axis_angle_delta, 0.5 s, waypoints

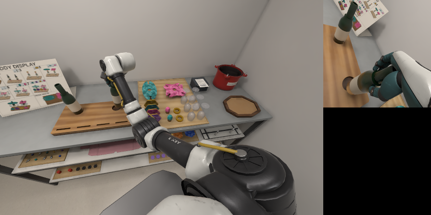R 674 -133 216, 14 4 -99, 92 36 14, 38, tips 13 19 124, 24 72 125, 6 73 126, -10 43 56, -22 42 51. Base. Head -35 45. Camera 86 -48 622, 54 -40 -74, -57 -82 3

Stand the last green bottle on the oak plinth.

position: 0.9 2.3 -1.0; rotation: 0.07 -0.22 0.97 4.0; gripper: 2.4; thumb: 0.3 2.4 -0.6; index: -0.1 -1.2 -0.2; middle: 0.0 -1.2 -0.5; ring: 0.0 0.0 0.0; little: 0.1 0.0 0.0
base: 0.0 0.0 0.0
head: 0.4 0.1
